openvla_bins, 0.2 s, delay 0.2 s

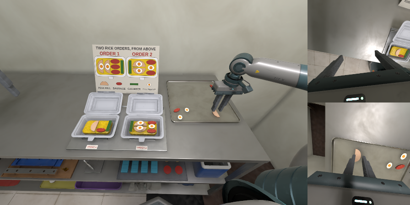R 345 34 661, -1 72 69, -100 1 -3, 27. L -596 -22 447, 0 72 69, 95 -22 24, 128. Base. Head -19 44. Camera 1347, 0 -72 -69

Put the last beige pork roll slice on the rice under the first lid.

128 128 128 127 128 127 54 128 128 128 128 128 128 255 128 128 128 128 128
